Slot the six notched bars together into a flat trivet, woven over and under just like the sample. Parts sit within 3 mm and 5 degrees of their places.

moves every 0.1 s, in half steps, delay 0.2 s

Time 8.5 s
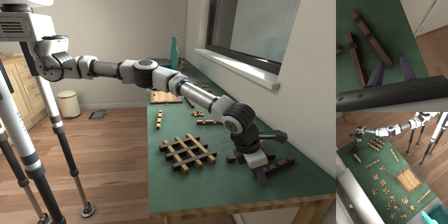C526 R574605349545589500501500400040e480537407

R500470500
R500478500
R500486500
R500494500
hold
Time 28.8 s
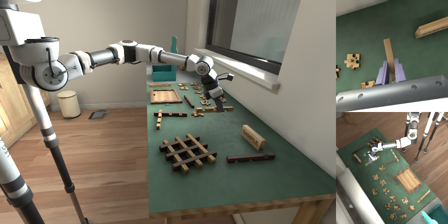C526 R561589435544589508518499402014e450523462

R407502521500436500500
R407500523500436500500
R405500522499434502500
R405502522499434502500
R405504522501434503500
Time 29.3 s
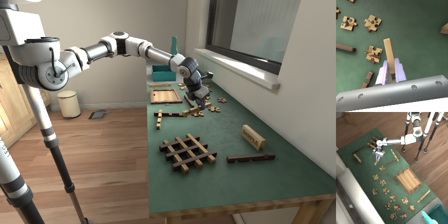C526 R537588441534589530569499427014e440515467

R405506522501434503500
R409516522499438502500
R417528518499444502500
R436536515499456502500
R460538510499470502500
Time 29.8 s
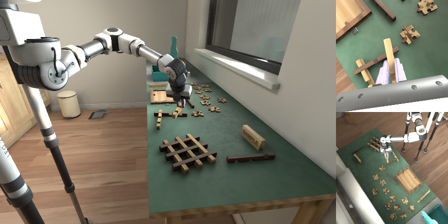C526 R509592447508589544599499483014e433514470

R479532504499484502500
R493522501
R500512500
hold
hold
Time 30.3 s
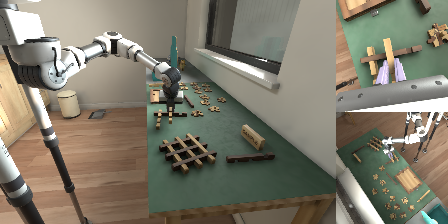C526 R504599448501589545600500498014e433518471

hold
R497500501
R496504500
R496510500500498500500
R498512499
R498512499
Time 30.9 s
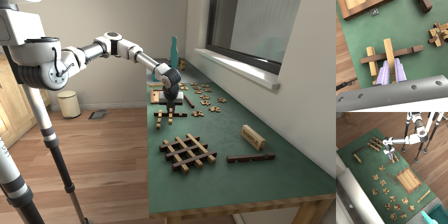C526 R503600448501589545600500498014e433518471

R498512499
hold
hold
hold
R502502501497500501500
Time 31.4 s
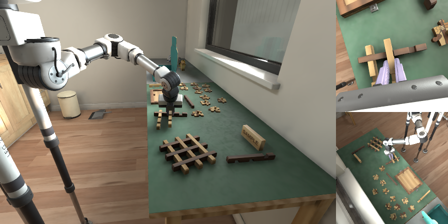C526 R503602448500589545600500499014e433520471

hold
R500506500497500501500
R500510500
R500512500
R500512500
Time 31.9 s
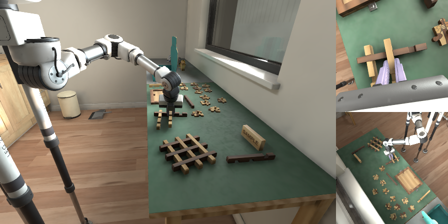C526 R503604448500590543600501498014e433521471

R500510500
R500508500
R502506501
hold
hold
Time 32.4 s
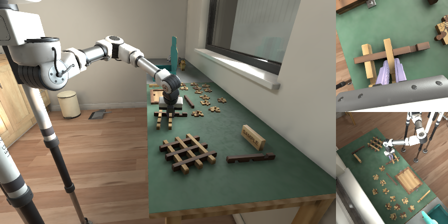C526 R503606448500590544600501499014e434522471

R500502500498500499521
hold
hold
hold
hold
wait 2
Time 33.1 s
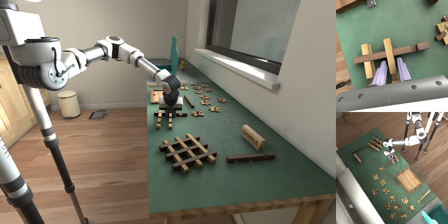C526 R503606449500590543600501499035e434522471

hold
R500484500
R501466498
R505448493502504501500
R510440487502508501504
R529444466500516500500
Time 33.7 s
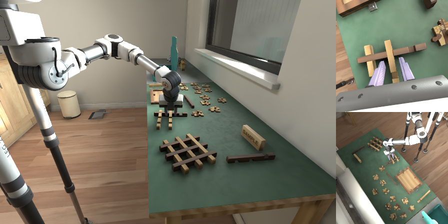C526 R504598448501590544600501497035e433518471

R546456445500526500500
R561476428500538500500
R570494416500544500500
R574500411500546500500
R577500410500546500500
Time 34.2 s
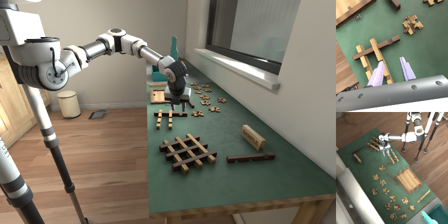C526 R519590430514590541594501466039e443514465

R577500410500546500500
R577500410501546498500
R577500410501546498500
R575502410500546500500
R575502410500546500500
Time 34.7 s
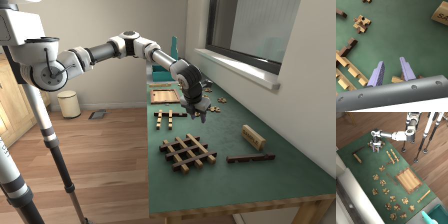C526 R540590405530590532570501429039e461517452

R577500410499548497500
R577500410499548497500
R576500412501546498500
R572504417501544498500
R567510424498540499500
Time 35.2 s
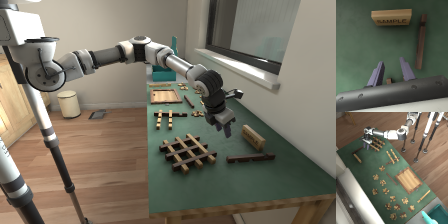C526 R558591383540590518537501407039e474521437

R551516443498530499500
R533520461499520497500
R516520481499510497500
R506516496500504500500
R502508501
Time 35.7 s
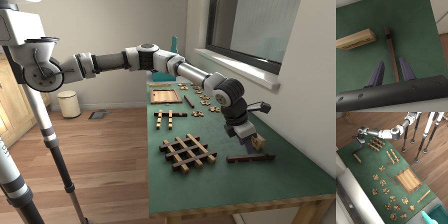C526 R570595369544590506513501401039e481527427

hold
hold
hold
R499508502498500499500
R501518503
R501528503497498501500
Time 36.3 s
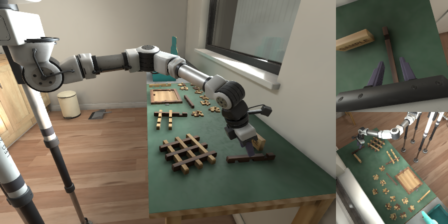C526 R571596369544590506513501401039e481528427

R499532502
R499530502
R500528500
R500520500
R502514501
